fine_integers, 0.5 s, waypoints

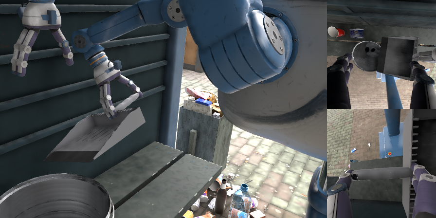R 541 -61 880, -57 -19 -80, 0 97 -24, 122, tips 0 -70 146, 12 69 147, -12 69 147. L 595 191 1038, 0 0 -100, 0 -100 0, 126, tips 0 75 145, 12 -74 147, -12 -74 147. Camera -52 661 1235, 49 -79 -37, -83 -55 8
54112,-6134,87980,-989,-25224,2996,12245,0,-7040,14638,1151,6912,14728,-1152,6918,14706,59466,19097,103774,-31408,-45,36,12610,0,7515,14544,1152,-7409,14652,-1152,-7409,14653

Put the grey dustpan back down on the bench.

48874,-18406,77272,-8538,-24684,447,10748,0,-4415,15147,1152,4634,15211,-1152,4799,15132,59416,19109,103818,-31411,-32,5,12610,0,7515,14544,1152,-7409,14652,-1151,-7409,14653
